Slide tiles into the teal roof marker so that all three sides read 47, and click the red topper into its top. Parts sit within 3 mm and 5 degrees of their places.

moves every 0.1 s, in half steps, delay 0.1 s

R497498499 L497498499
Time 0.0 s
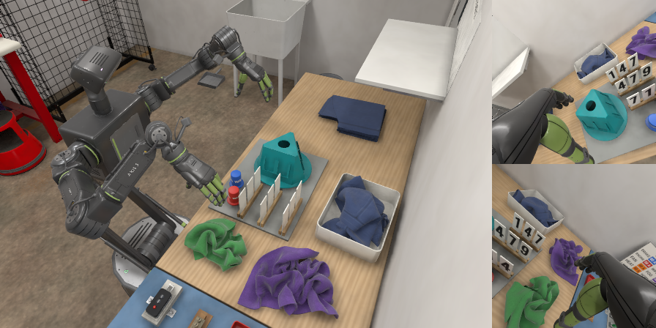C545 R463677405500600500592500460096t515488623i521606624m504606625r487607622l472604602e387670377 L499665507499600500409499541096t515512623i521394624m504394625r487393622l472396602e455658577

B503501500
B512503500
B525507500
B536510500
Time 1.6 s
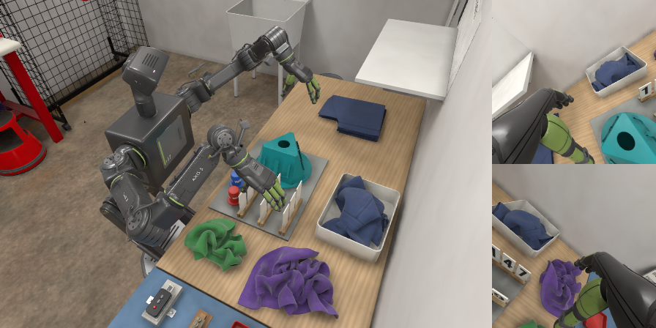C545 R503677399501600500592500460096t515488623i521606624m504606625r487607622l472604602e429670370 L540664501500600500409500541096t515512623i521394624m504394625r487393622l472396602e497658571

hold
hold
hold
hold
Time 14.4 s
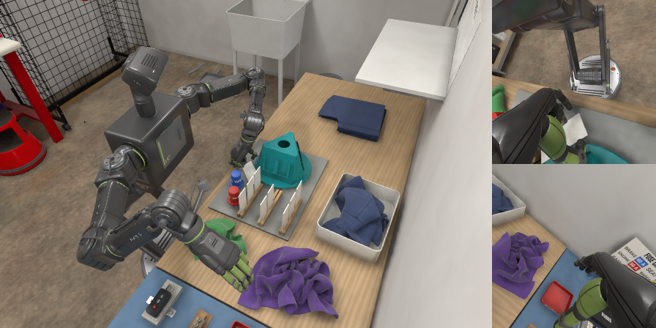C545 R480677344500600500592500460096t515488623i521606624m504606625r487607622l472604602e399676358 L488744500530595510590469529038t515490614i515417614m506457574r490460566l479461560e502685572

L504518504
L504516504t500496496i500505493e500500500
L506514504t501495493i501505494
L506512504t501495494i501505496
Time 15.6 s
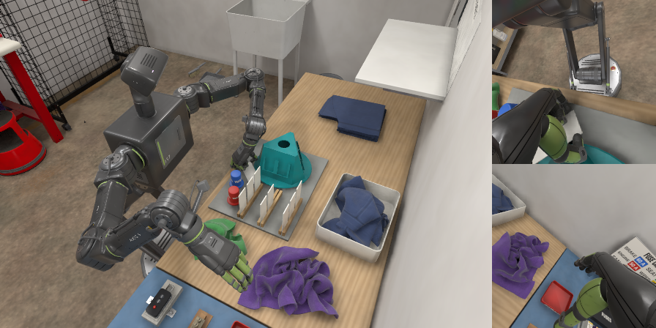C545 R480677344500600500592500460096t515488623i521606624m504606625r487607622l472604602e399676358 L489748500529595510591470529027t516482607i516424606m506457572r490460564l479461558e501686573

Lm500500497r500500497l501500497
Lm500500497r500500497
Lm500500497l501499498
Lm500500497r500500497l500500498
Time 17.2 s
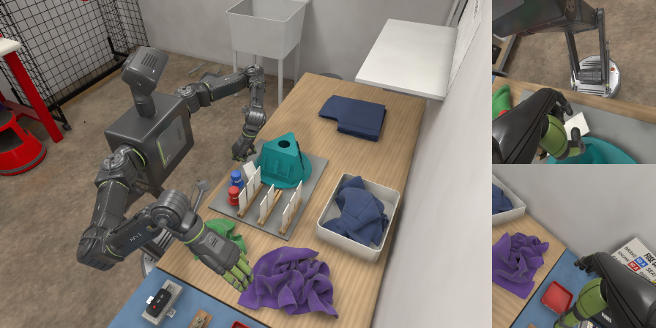C545 R480677344500600500592500460096t515488623i521606624m504606625r487607622l472604602e399676358 L490735501530595510590468529012t517472605i518435605m507456565r490459558l478459552e501680573

L498490501t500499502i500502503
Li500504501
Lt500496500i500505500
Lt500496500i500505500
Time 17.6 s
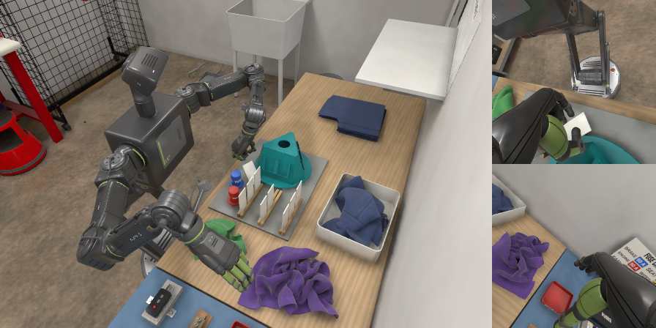C545 R480677344500600500592500460096t515488623i521606624m504606625r487607622l472604602e399676358 L489734501530595510590468529009t517471607i518438608m506457574r490460566l479461559e501680573

Lt500496500i500505500
Li501505500
Lt501497500i501505500
Lt501497500i501505500
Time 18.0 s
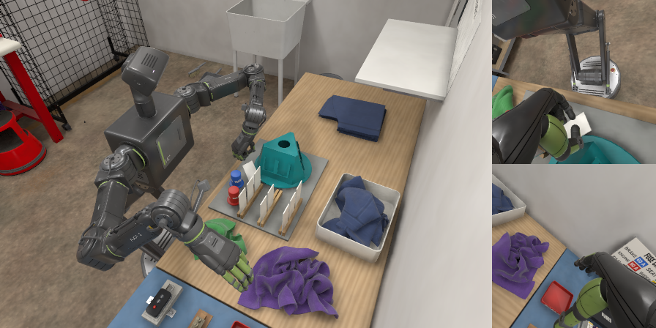C545 R480677344500600500592500460096t515488623i521606624m504606625r487607622l472604602e399676358 L489734501530595510590468529002t517467607i519444608m507457574r490460566l479461559e501680573

Lt500497500i500505500
Lt500497500
Lt500504500i499491500
L497502504496500500500t499516500i498478499
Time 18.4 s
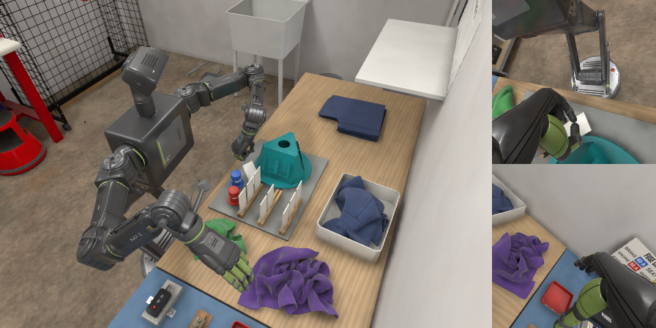C545 R480677344500600500592500460096t515488623i521606624m504606625r487607622l472604602e399676358 L489734501530595510590468529000t518464607i519447608m507456574r490460566l479461559e501680573

L497506504492502502500t496523505i496471505
L497508504490502503500t496519505
L497510504490502503500t497511504
L496510504489500501500t500505502
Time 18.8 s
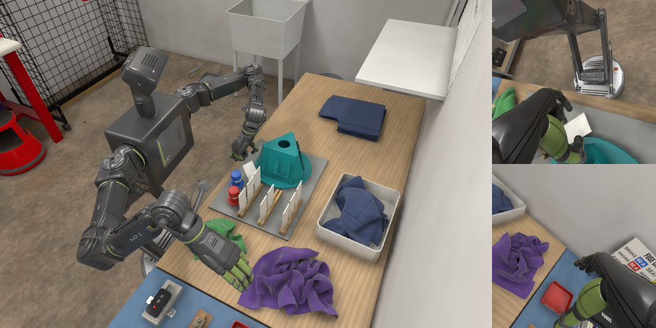C545 R480677344500600500592500460096t515488623i521606624m504606625r487607622l472604602e399676358 L489736501528596504591472530035t514487612i515418613m506456574r490460566l479461559e499682577

L496510504489500501500
L497508504490502503500
L497510504490502503500
L497510504490500503500
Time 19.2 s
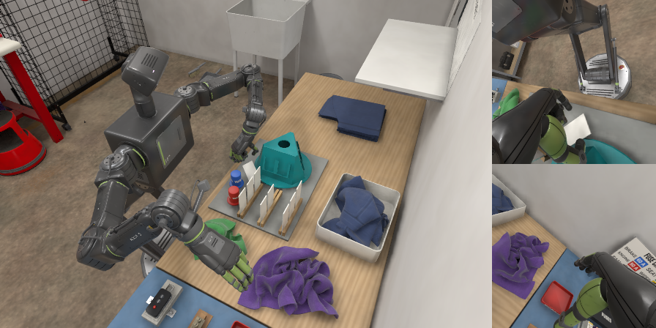C545 R480677344500600500592500460096t515488623i521606624m504606625r487607622l472604602e399676358 L488738501527596496592475531037t515489613i515418613m506456574r490460566l479461559e497684581

L496510504489500501500
L496510504489502501500
L496510504489502501500
L497508504492500502500
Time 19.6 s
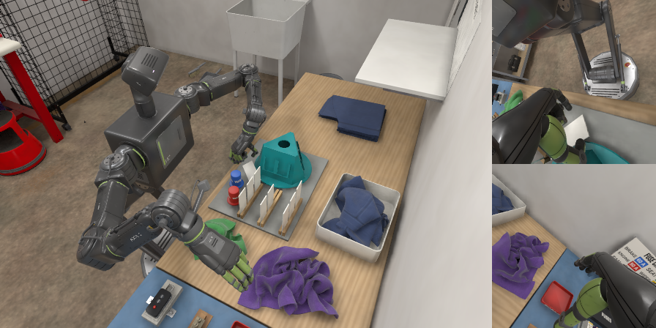C545 R480677344500600500592500460096t515488623i521606624m504606625r487607622l472604602e399676358 L488741501526596489592479532037t515489613i515418613m506456574r490460566l479461559e494686585

L497508504492500502500
hold
hold
hold
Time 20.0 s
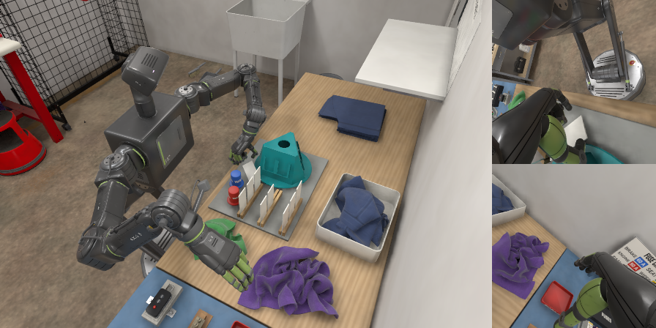C545 R481677344500600500592500460096t515488623i521606624m504606625r487607622l472604602e399676358 L488742501525596485592481533037t515489613i515418613m506456574r490460566l479461559e492687586

hold
hold
L497500499
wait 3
L501504502
L504512500
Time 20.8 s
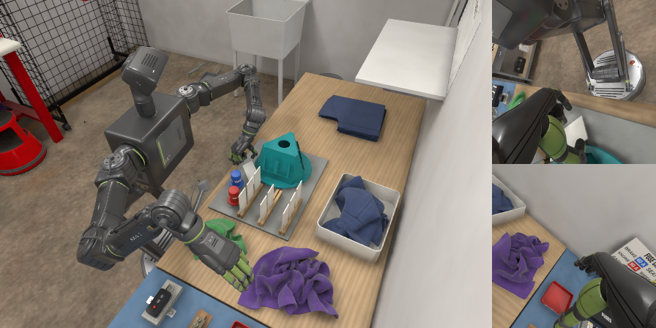C545 R481677344500600500592500460096t515488623i521606624m504606625r487607622l472604602e399676358 L487742501525596485592481533037t515489613i515418613m506456574r490460566l479461559e493687586

L506516499
L505516497
L505516497
L504514498
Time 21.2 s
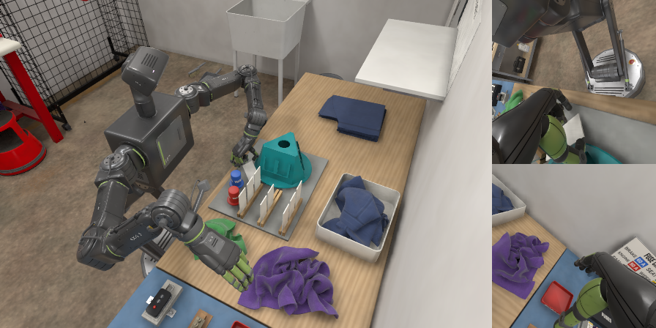C545 R481677344500600500592500460096t515488623i521606624m504606625r487607622l472604602e399676358 L489746500525596485592481533037t515489613i515418613m506456574r490460566l479461559e493688585

L499508498
L495504498t501497495i501502496
L496506497t500496499i500502500
L497508499t500493499i500505499m500500498r500500498l500500498
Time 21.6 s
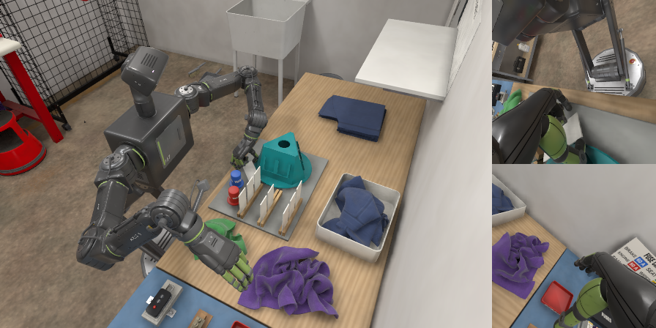C545 R480677344500600500592500460096t515488623i521606624m504606625r487607622l472604602e399676358 L488747500525596485593481533034t515487611i515420611m506456574r490460566l479461559e494689584

L501506502t500491499i501508499m500500497r500500497l500500497
L503508501t500494498i500505499m500500497l501500497
L503508501t500496498i500504499m500500497r500500497l501500497
L504508503t500498499i500502500m500500497r500500497
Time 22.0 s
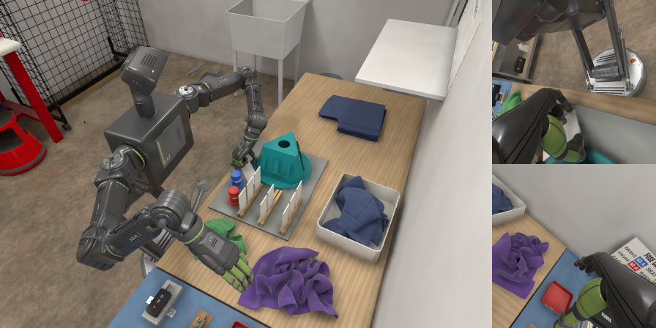C545 R480677344500600500592500460096t515488623i521606624m504606625r487607622l472604602e399676358 L488748499524596485593481533027t515482610i516424609m506456571r490460563l479461557e494689584

Lt501494496i501505497m500500497l500500498
Lt501493496i501506498m500500497r500500497l500500498
L502506504i501507498m500500497l500499498
Lt501492498i501509499m500500497r500499497l500499498
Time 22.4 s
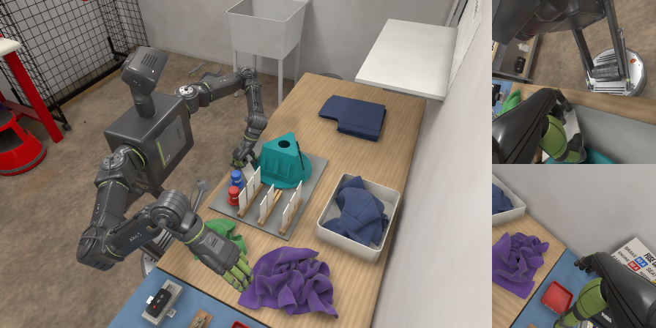C545 R480677344500600500592500460096t515488623i521606624m504606625r487607622l472604602e399676358 L488749499524596485593482533026t516481607i516424607m507456567r490460560l479461554e494690584

Lm500500497
Lr500499498l500499498
Lm500499498r500499498
hold
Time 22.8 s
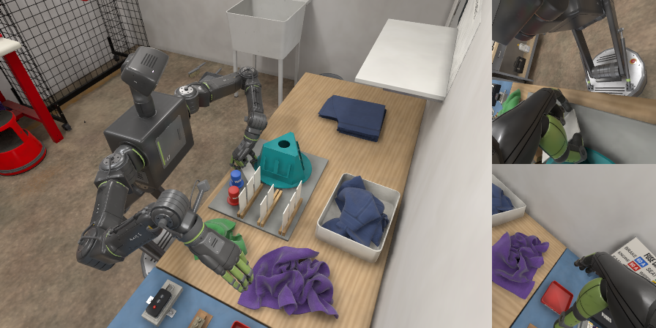C545 R480677344500600500592500460096t515488623i521606624m504606625r487607622l472604602e399676358 L488749499524596485593482533027t516481607i516424607m507456563r490459557l479459551e494690584

hold
L502504504r499498499l500499500
L502502504
L502500504
L502498504
L501496502
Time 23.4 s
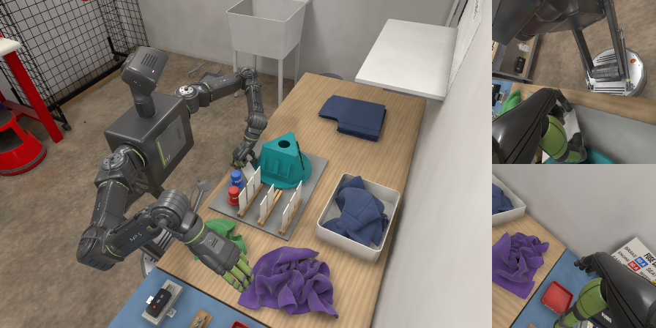C545 R480677344500600500592500460096t515488623i521606624m504606625r487607622l472604602e399676358 L488748499524596485593481533026t516481607i516424608m507455563r490457556l478458551e494690584

L501492502
L499488503
L499486503
L496482502t500493498i501506498
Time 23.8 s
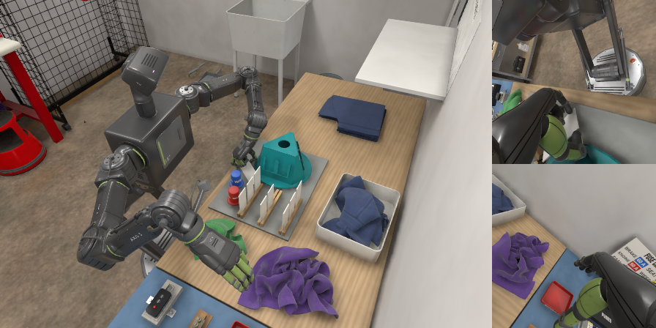C545 R481677344500600500592500460096t515488623i521606624m504606625r487607622l472604602e399676358 L489747499525596485592481533017t517475606i517432606m507455563r490457556l478458551e494689584

L498478501t500497499i500503499
L498474501t500496499i500504499
L498470501t501502502i500502503m500501511r500503510l501503509
L499478503t501499502i500502503
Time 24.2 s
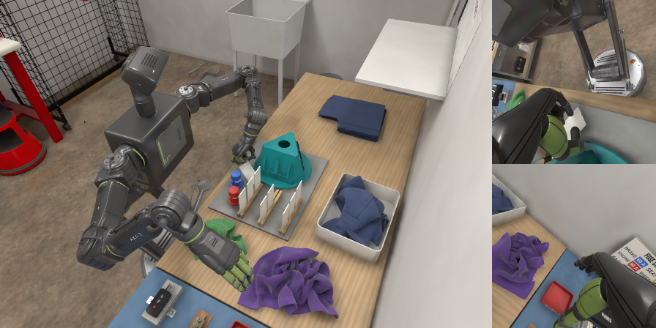C545 R480677344500600500592500460096t515488623i521606624m504606625r487607622l472604602e399676358 L488741499525596485592481533010t517471605i518436606m507456565r490458557l478459552e494687584

Lt501498501i500503502
L498498501t500496500i500505500r500500503l500500502
Lt500496500i501505500e502492499
Lt500496500i501505500
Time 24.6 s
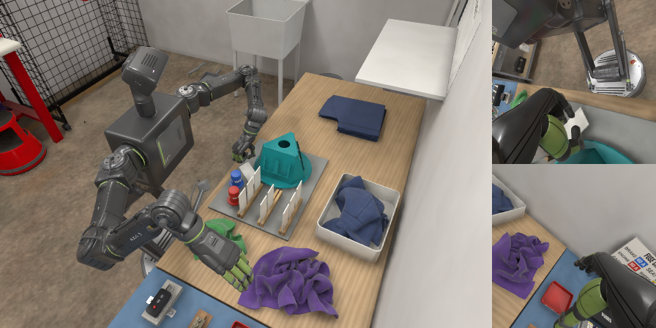C545 R481677344500600500592500460096t515488623i521606624m504606625r487607622l472604602e399676358 L489740499525596485592481533005t518468606i518440608m507456574r490460566l478461560e494686584

Li501505500
Li501505500
Lt500498500i500505500
Lt500497500i500505500
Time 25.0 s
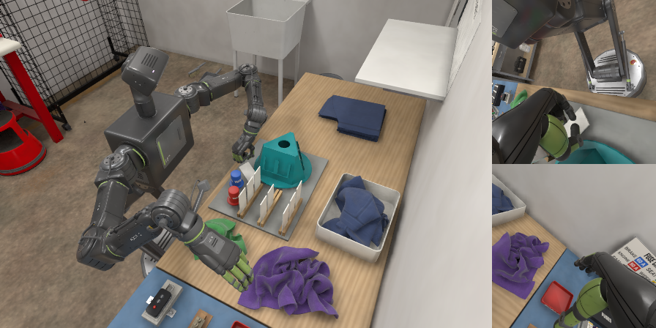C545 R480677344500600500592500460096t515488623i521606624m504606625r487607622l472604602e399676358 L488740499525596485592481533000t518465606i519446608m507456574r490460566l478461560e494686584

Lt500500499i500501499
Lt500501500
L497500499500498500500t499509504i499489503
L498502496t497518506i496477506
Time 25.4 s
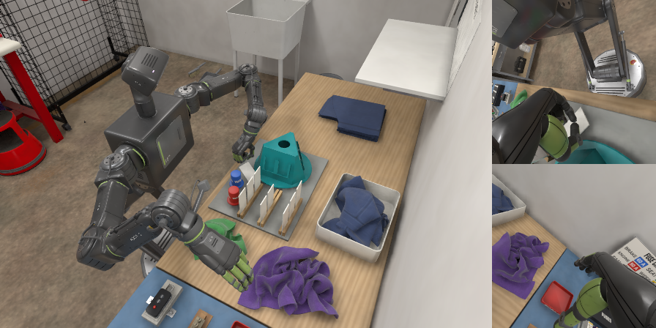C545 R480677344500600500592500460096t515488623i521606624m504606625r487607622l472604602e399676358 L488741499525596485592481533000t518466607i519446608m507456574r490460566l478461560e494686584

L498502496500498500500t497523507i496472506
L498502496500496500500t497516503
L496502497t499509500i499490500
L496504497499496498500t500503499
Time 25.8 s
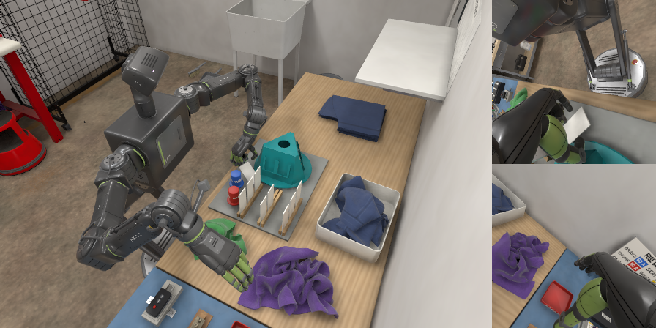C545 R480677344500600500592500460096t515488623i521606624m504606625r487607622l472604602e399676358 L488741498525596486592481535035t514487613i515418614m507456574r490460566l478461560e495686584

L496504497
L496502497498498501500
L498502496498498501500
L498502496500496500500
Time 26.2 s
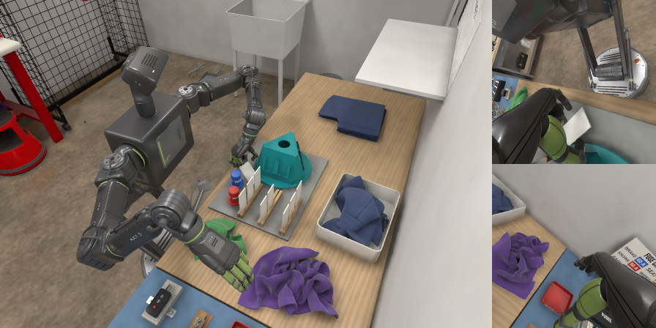C545 R480677344500600500592500460096t515488623i521606624m504606625r487607622l472604602e399676358 L488742497526596486591481537037t515489612i515418613m507456574r490460566l478461560e495687583

L498502496
L496502497500498500500
L496502497500496500500
L496504497
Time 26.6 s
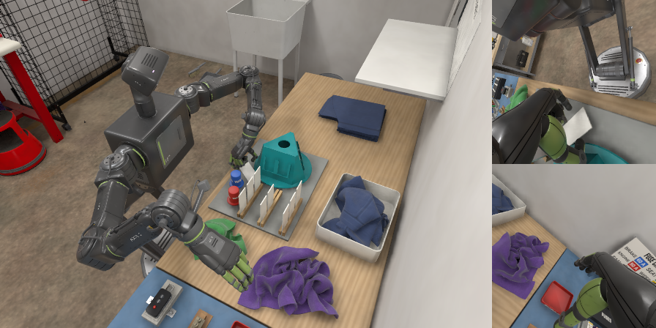C545 R480677344500600500592500460096t515488623i521606624m504606625r487607622l472604602e399676358 L488743496526596487590481540037t515489612i515418613m507456574r490460566l478461560e495687582

L498504496500498500500
L499502498500498500500
hold
L498500501
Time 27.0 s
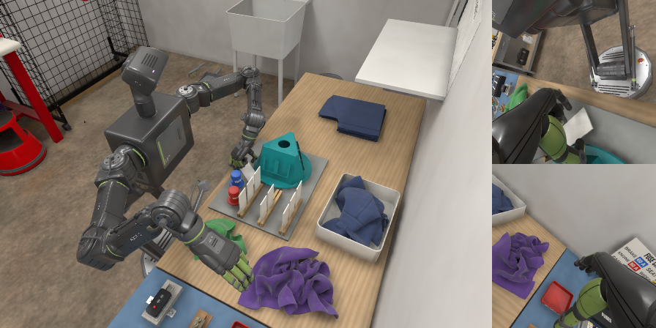C545 R481677344500600500592500460096t515488623i521606624m504606625r487607622l472604602e399676358 L487744495526596488589481541037t515489612i515418613m507456574r490460566l478461560e496687582

L500506500
L502512499
L503514501
L500510500
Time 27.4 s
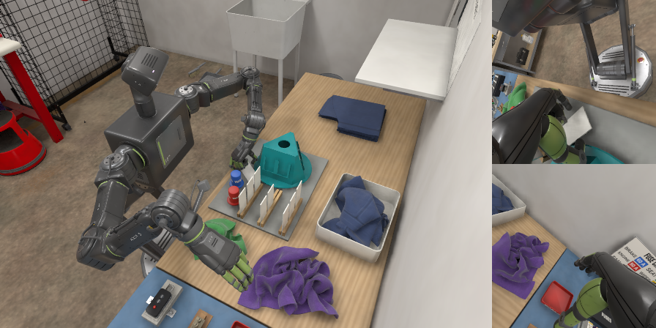C545 R481677344500600500592500460096t515488623i521606624m504606625r487607622l472604602e399676358 L488747495526596488589481541037t515489612i515418613m507456574r490460566l478461560e496688581

L496504497
L494502496t500498498i500501499
L495506498t500496499i500503500m500500499r500500499
Lt500493499i500506499m500500497r500500497l501500498
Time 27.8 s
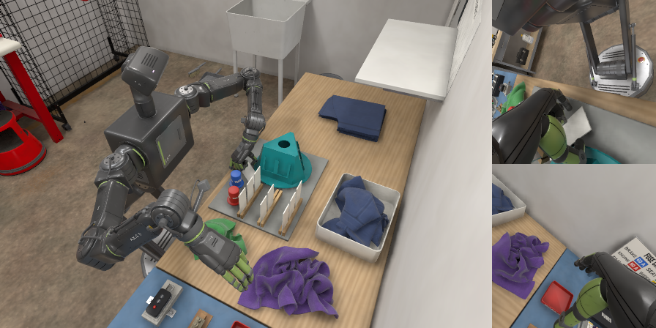C545 R480677344500600500592500460096t515488623i521606624m504606625r487607622l472604602e399676358 L487747494526596488589481541034t515487611i515421612m507456574r490460566l478461560e497689581

L499506503t501491499i501507499l501500497
L501508502t501496499i501504499m500500497r500500497
L501508502t501496498i501504499m500500497r500500497l501499497
L501508502m500500497r500500497
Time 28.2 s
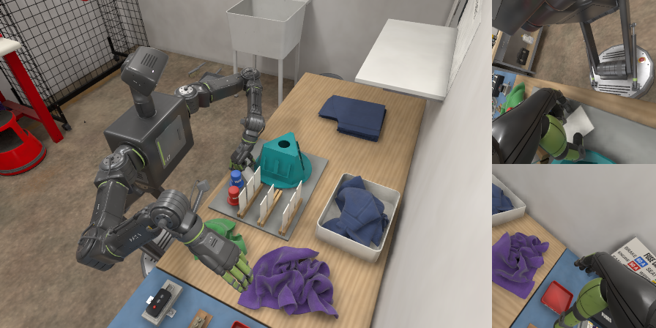C545 R480677344500600500592500460096t515488623i521606624m504606625r487607622l472604602e399676358 L487748494526596487589482541024t516480609i516426609m507456569r490460562l479461556e497689580

Lt501494495i501506496m500500497r500500497l501499498
Lm500500497r500499497l500500498
Lt501494496i501507496m500500497l500500498
L500500504499498498500t501495499i501505499m500500497r500499497l500500498
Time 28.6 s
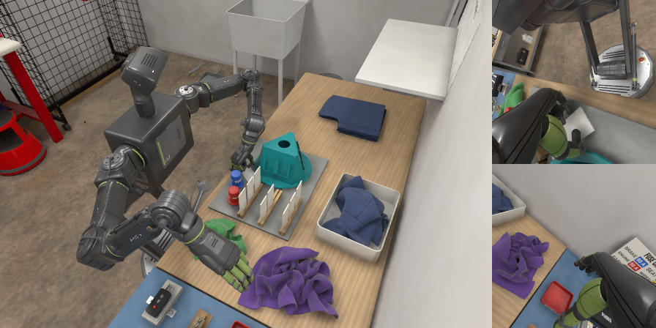C545 R481677344500600500592500460096t515488623i521606624m504606625r487607622l472604602e399676358 L487749494526596488589481541015t517474605i517431606m507456566r490459559l479460554e497690580

L495498503m500500497l500499498
L491498500500496500500t500497500i500503500m500499498r500499498
L488498499500494500500t500497499i500503500m500499498l500499499
L488498499498492501500t500502501i500500502m500500504r500500504l500501503
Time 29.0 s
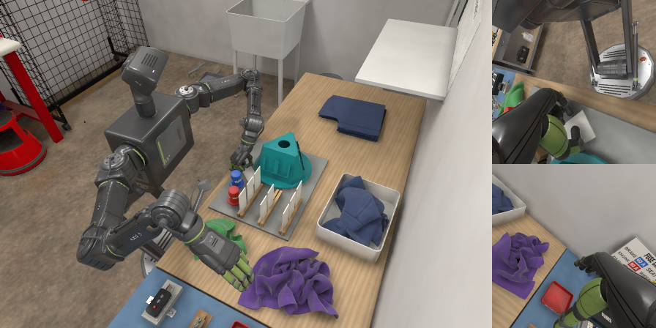C545 R480677344500600500592500460096t515488623i521606624m504606625r487607622l472604602e399676358 L486749494526596488588481543009t517469605i518436605m507455563r490458557l478459552e497690581

L487498500497490504500t500499502i500502503m500501511r500501510l501502508
L487498500498488505500t500498502i500503502r500501509
L485500501496484506500i500504501
L485500501496482506500t500496500i500505500
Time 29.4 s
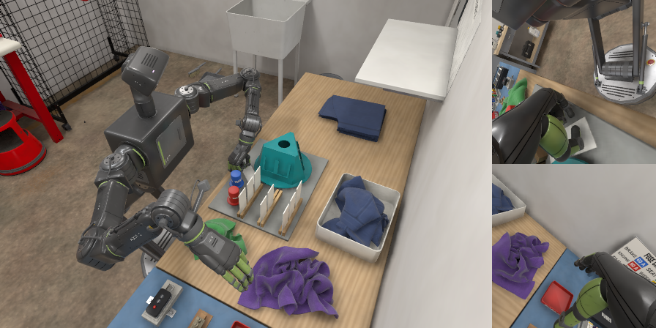C545 R480677344500600500592500460096t515488623i521606624m504606625r487607622l472604602e399676358 L483749494524596489584485552005t517468607i518440608m507457574r490460566l479461559e495690582

L485500501496482506500t500497500i500505501
L487500500496480506500i500505501
L487502500495478507500t500498500i501505500
L487502502495478507500t500498500i501505500
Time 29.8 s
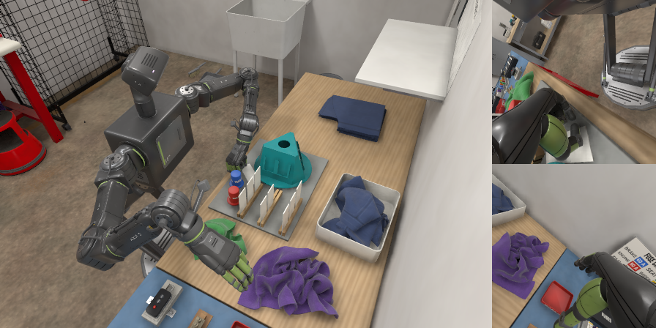C545 R480677344500600500592500460096t515488623i521606624m504606625r487607622l472604602e399676358 L480749493521597490576491564000t517465607i519446608m507456574r490460566l479461560e493691585

L487502502496480506500t500497500
L487502502496480504500t500497499
L487502502496482502500t500496499e492494511
L487500502497484504500t500495500
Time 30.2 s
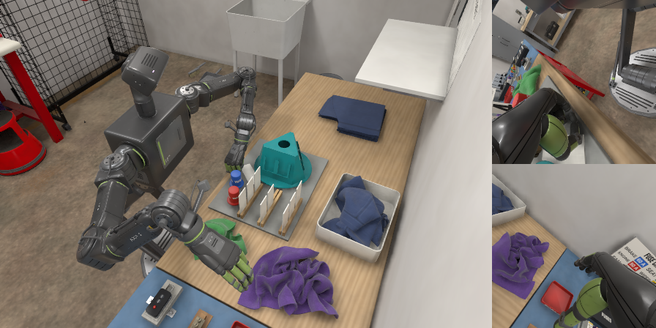C545 R481677344500600500592500460096t515488623i521606624m504606625r487607622l472604602e399676358 L478750493519598490566495575000t517462607i520450607m507456574r490460566l479461560e491691588

L489500501499484503500t500495500
L494498501500488500500t500507499i498488500
L496494502t499520500i497477499
L498490501499498498500t498527506i496470506
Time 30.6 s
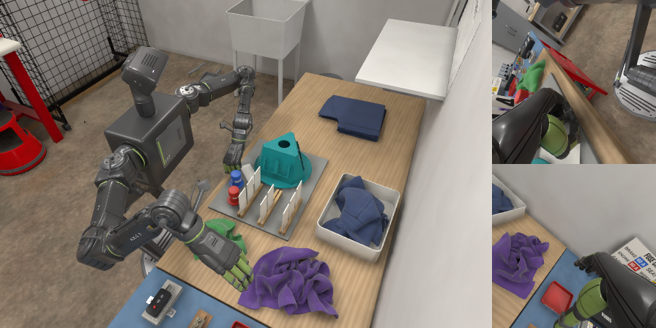C545 R480677344500600500592500460096t515488623i521606624m504606625r487607622l472604602e399676358 L476749493518598492560496580005t517467607i518439608m507456574r490460566l479461560e490691589

L496488502t497521506
L497488504500500500500t498512505
L496494504502500504500t500505502i499495502
L494496505503500505500
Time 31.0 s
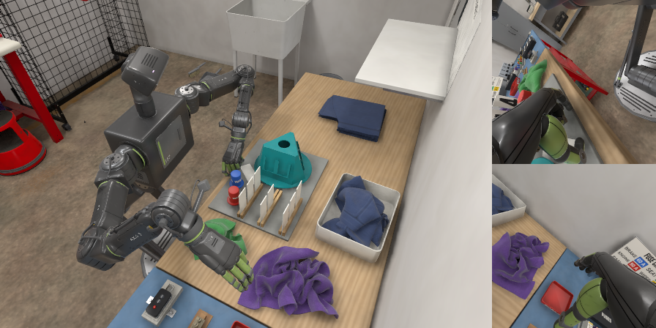C545 R480677344500600500592500460096t515488623i521606624m504606625r487607622l472604602e399676358 L476748494518598492559496580037t514488613i515417614m507456574r490460566l479461560e490690589

L488498508505500509500t500501500
L488496511504500512500
L488498511504500512500i500501500
L490498507505500509500
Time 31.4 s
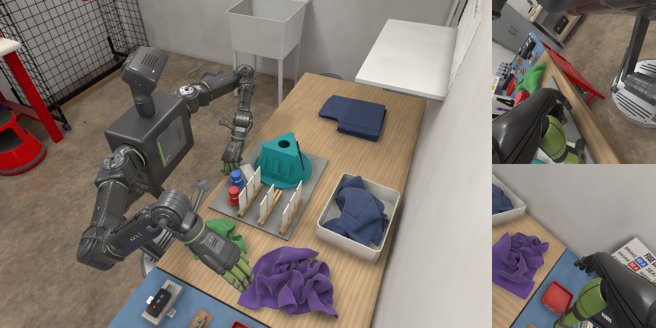C545 R480677344500600500592500460096t515488623i521606624m504606625r487607622l472604602e399676358 L473747495510599495560498580038t515489613i515417615m507456574r490460566l479461560e490690590

L494498505
hold
hold
L504492503498506501500
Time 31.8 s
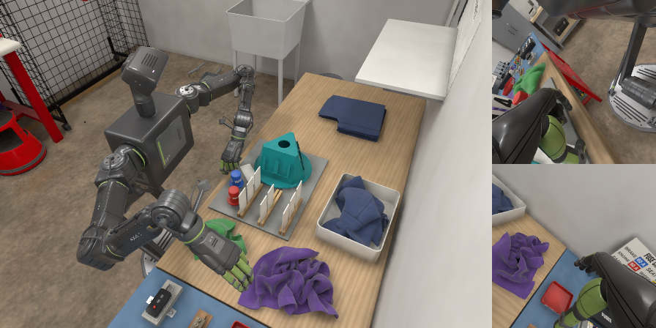C545 R480677344500600500592500460096t515488623i521606624m504606625r487607622l472604602e399676358 L473747496508600496560498580038t515489613i515417615m507456574r490460566l479461560e490690589

L509484504497512499500t501502504i500496506
L518478509496522497500t501507510i500491511
L523476511495530498500t500507510
L528480511493536499500i501495505
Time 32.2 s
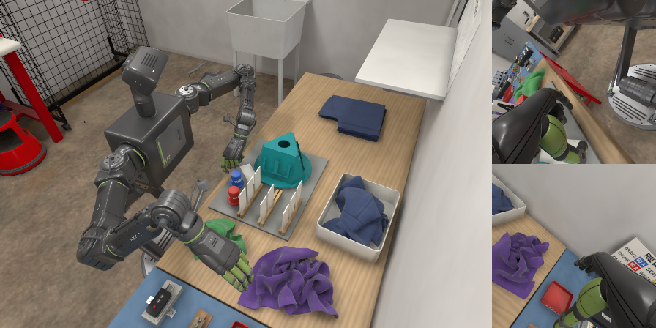C545 R480677344500600500592500460096t515488623i521606624m504606625r487607622l472604602e399676358 L476743497508599492571500570048t515495622i515408625m507456574r490460566l479461560e489689590

L529486512493538499500t502502502
L527494513494538501500t502502501
L526496512494534501500
L520498508496526500500t499502500
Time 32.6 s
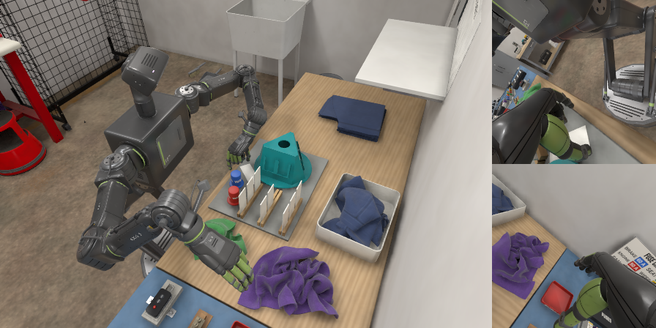C545 R481677344500600500592500460096t515488623i521606624m504606625r487607622l472604602e399676358 L482742499505599484587504549052t517498624i515407626m507456574r490460566l479461560e491689588

L512500505497518499500
L506500504
Lt499500500
hold
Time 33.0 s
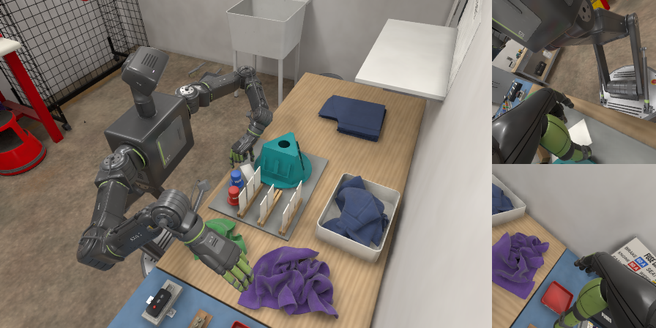C545 R480677344500600500592500460096t515488623i521606624m504606625r487607622l472604602e399676358 L484742500504598483591504542052t515499624i515407626m507456574r490460566l479461560e492690587

hold
L498506496
L496514493
L497520495
L497518499
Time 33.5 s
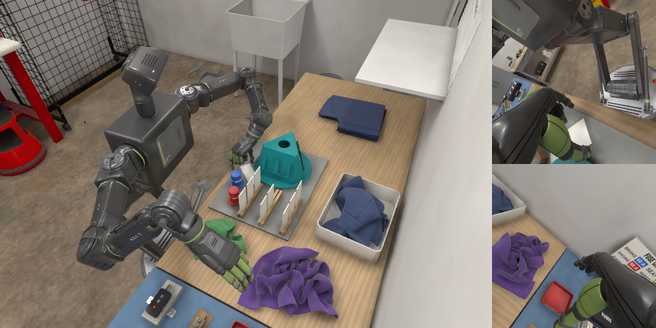C545 R480677344500600500592500460096t515488623i521606624m504606625r487607622l472604602e399676358 L484745498504598483591504542052t515499624i515407626m507456574r490460566l479461560e493691586

L493510499500498500500e502494499
L487504497502494499500e501492502
L484502495502490499500
L481502494501488502500t502496501
